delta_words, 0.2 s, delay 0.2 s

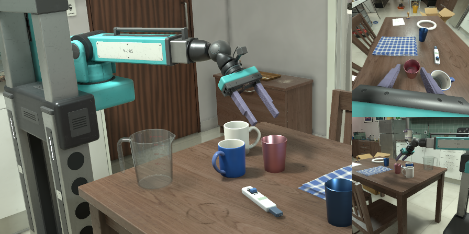R 228 457 1401, 40 67 -63, -89 12 -45, 70. Camera 610, -2 30 95, 100 8 0

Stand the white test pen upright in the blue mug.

R left 52 down 12 near 91 tipaway 3 cw 2 tipleft 5
